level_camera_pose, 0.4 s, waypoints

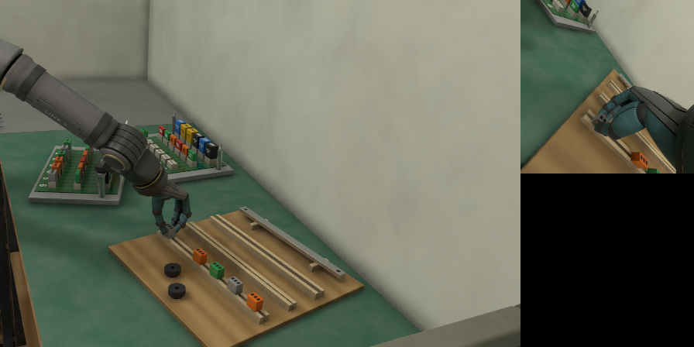R -119 547 971, 0 100 0, 76 0 64, 11, tips 13 28 105, 20 51 106, 5 51 105. Base. Camera 590, 4 39 92, 99 -11 0
R470637493500600500576500564011t500500500i500500500m500500500 B500500500

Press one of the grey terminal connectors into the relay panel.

R468624499500600500577500564000t501511497i499494498m500494497
